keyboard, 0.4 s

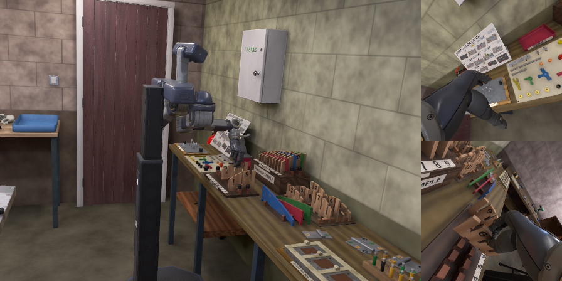R 180 583 2055, -18 97 -16, 38 -8 -92, 0, tips 15 40 123, 24 55 126, 6 54 125, -11 43 56, -22 42 51. L -152 422 2617, -1 100 0, -83 -1 -55, 96, tips 15 12 123, 21 -106 124, 4 -106 125, -13 -107 122, -28 -104 102. Base. Camera 710, 2 22 98, 100 -7 0

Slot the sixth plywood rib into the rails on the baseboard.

R> f12 k1 q1 l1
